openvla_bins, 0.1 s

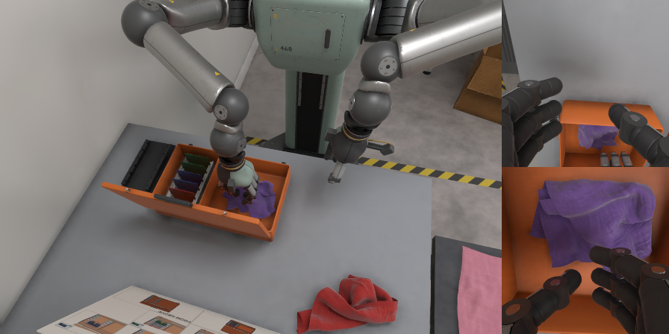R -28 71 932, 10 56 82, 99 6 -16, 8, tips 0 -13 145, 23 13 147, 0 13 147, -23 13 147. L 208 1 849, -8 51 86, -29 81 -51, 44, tips 0 31 145, 23 -30 146, 0 -30 146, -23 -29 146. Base. Camera 896, -9 -55 -83

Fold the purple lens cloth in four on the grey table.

126 130 130 128 129 126 93 128 126 128 128 130 128 128 131 128 128 131 128 128 128 128 128 128 128 90 128 128 128 128 128 128 128 128 128 128 128 128 128 128 128
